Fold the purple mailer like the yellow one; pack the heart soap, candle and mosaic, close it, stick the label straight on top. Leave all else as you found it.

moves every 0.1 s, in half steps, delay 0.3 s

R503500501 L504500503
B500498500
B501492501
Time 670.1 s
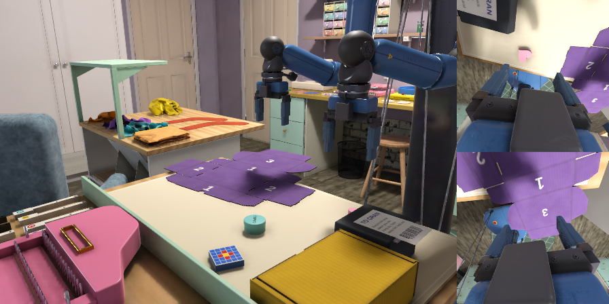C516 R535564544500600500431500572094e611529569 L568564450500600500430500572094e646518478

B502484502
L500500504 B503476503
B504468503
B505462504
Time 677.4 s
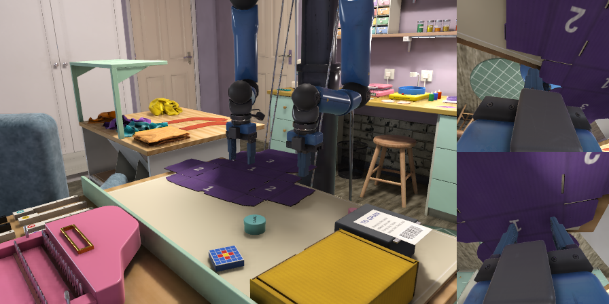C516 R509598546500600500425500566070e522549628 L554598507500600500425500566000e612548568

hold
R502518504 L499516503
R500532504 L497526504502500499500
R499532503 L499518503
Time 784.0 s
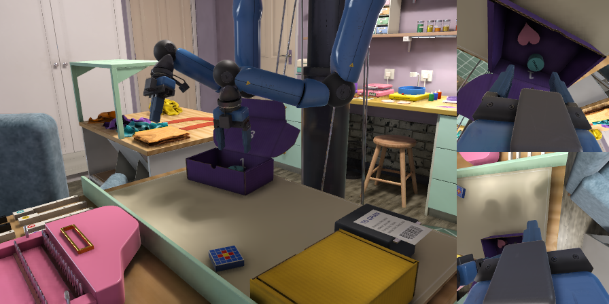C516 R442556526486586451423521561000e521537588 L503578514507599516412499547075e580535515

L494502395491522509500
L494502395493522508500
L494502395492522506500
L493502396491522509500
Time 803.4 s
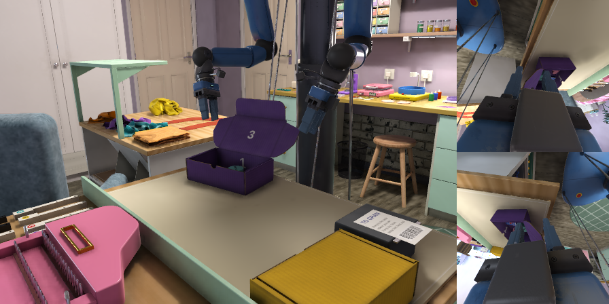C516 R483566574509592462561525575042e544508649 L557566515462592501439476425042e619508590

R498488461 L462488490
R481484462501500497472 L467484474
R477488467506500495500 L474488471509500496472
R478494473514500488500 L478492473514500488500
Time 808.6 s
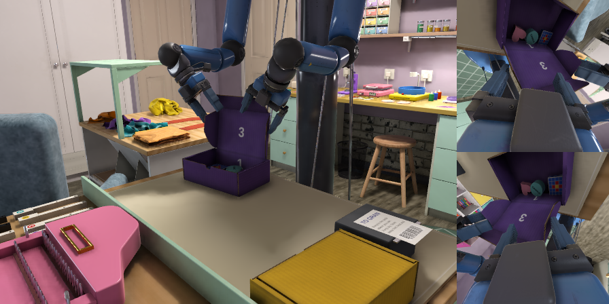C516 R488555537557579479446556563079e508509615 L519555512468580551427445541094e592510548

R503480501478510475500 L502478504520490526500
R501482506478510478500 L508480503518492527500
R500484509479506481500 L509484500514494524500
R499488507484504486500 L507490501509494518500
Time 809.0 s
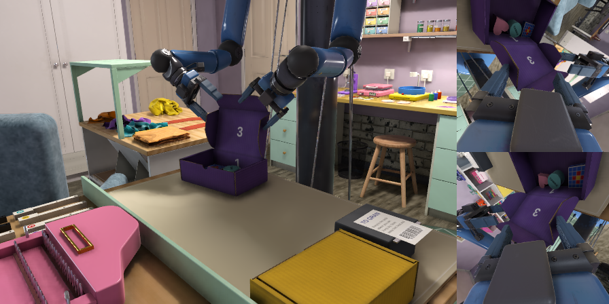C516 R488550536569564467461572557094e507509616 L517550512453565560436428527094e594510546

R500494504492504493500 L504494503505496511500
hold
hold
R504500504492500506500 L503500505492502506500
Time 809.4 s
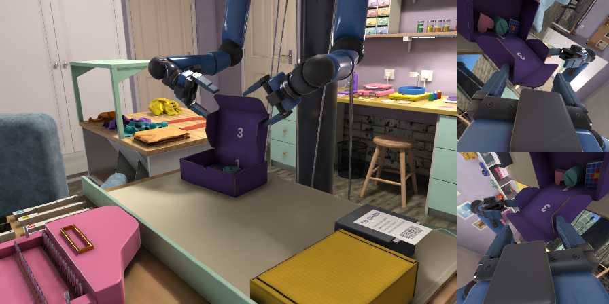C516 R487546537575547454475585547094e507510619 L519546511439548564449416515094e596510547

R506500508484502513500 L504500507484504513500
R508500512478504518500 L503500510479504520500
R509498513473504522500 L503498510474504524500
R509498513471504523500 L504498512472504525500
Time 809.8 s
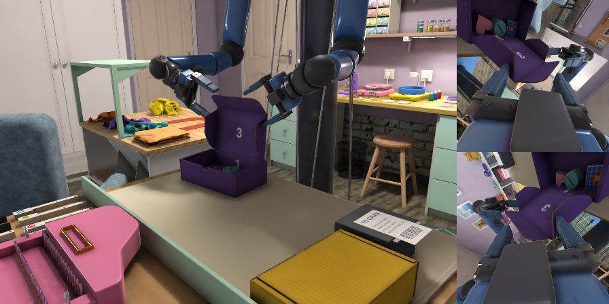C516 R487546537573548452473586544094e508510620 L519546511438548562452414518094e597510548

R508500512471504523500 L503500510471502523500
R509502509472504525500 L502502508471502522500
R509506509476504528500 L503506510470500520500
R510510506479506530500 L501510511468498516500
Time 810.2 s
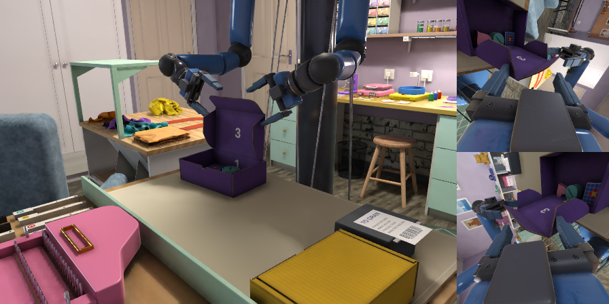C516 R489546539563549440459587528094e516512627 L519546513432549554467413537094e600512554

R511514504482508531500 L499514512466496513500
R513518503487508531500 L500518513465494511500
R513520503488510533500 L500520513465492511500
R512520501488510535500 L499522512466490508500
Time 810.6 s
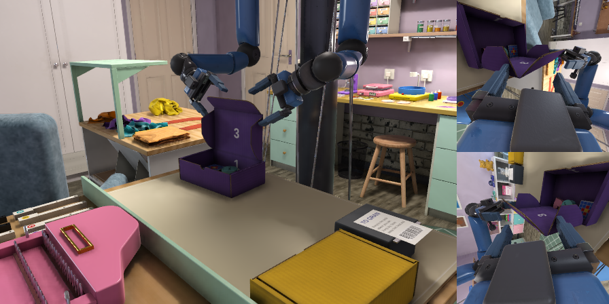C516 R490547540549551429441579515094e525512635 L519547514425551542478421557094e605512562

R507520496491508531500 L496522509469490505500
R496522484504508518500 L485522496483492493500
R482522469520508504500 L472520480499494480500
R470520459527506491500 L461520468511494472500
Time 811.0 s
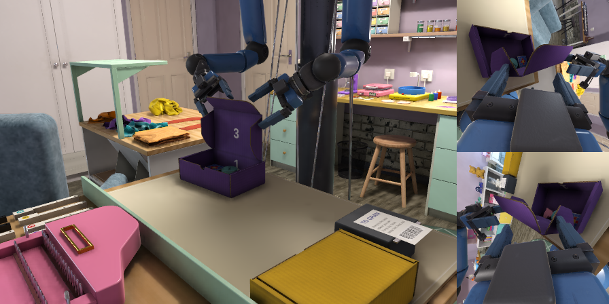C516 R492551540530555422423562514094e534511643 L519551516419555522478438575094e611512573

R467518456530506485500 L460520464519494470500
R469522460533504481500 L462522465521496471500
R472524462532502479500 L466526468523498470500
R474528466529502478500 L470530471523500470500
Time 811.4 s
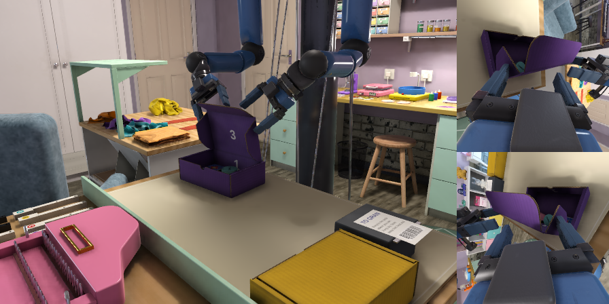C516 R487555534525566430423558527094e529512640 L513554511428567518465442574094e609512568

R474532466529502478500 L472534471524500472500
R475540468531500478500 L473540473525498474500
R476544470529500477500 L473544473525500474500
R479540477523500479500 L479542479522500478500
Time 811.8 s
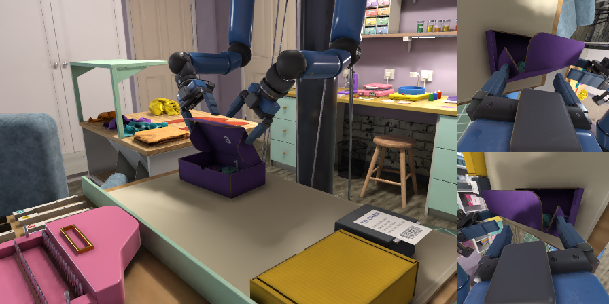C516 R481559526534576444432560541094e515512624 L505559504442576528452440564094e595511552

R486528485517500485500 L487532487517500485500
R491494496506496495500 L496516496508500494500
R491462500497490504500
R487454496491480509500
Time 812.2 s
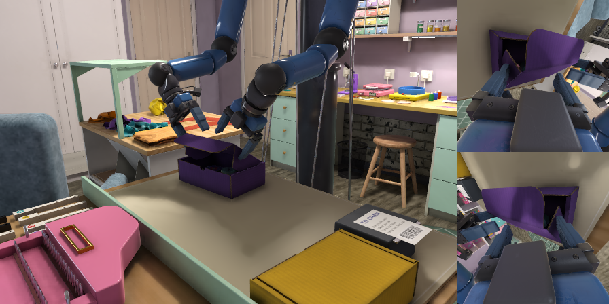C516 R474570519548579463443561556094e501506606 L499570497458580544439440551094e580503535

R484464486487472513500
R483474484487468513500
R487480484487468513500
R493482486485468514500
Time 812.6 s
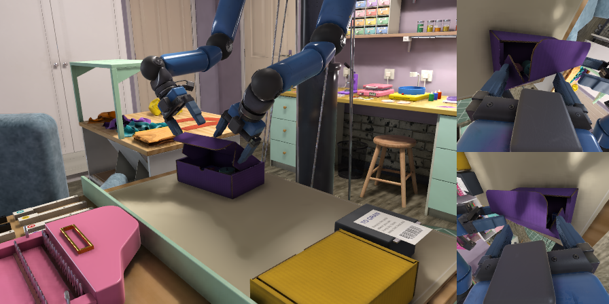C516 R471563517549580466435560548094e497503602 L499571497460579546438440550094e576500531

R502486490486468516472
R508488494487468515500 L501494502498500501500
R513490498487468513500
R513494498485470514500
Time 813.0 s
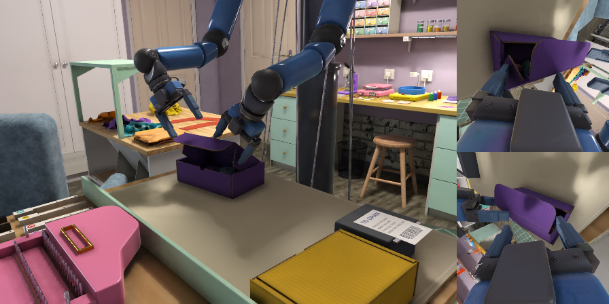C516 R468559513549582469422557526094e493500597 L499571496460579546437440550094e576500531

R515496499486470516500 L501494502
R517498498487468515500
R520498499487468513500
R521498498487468513500
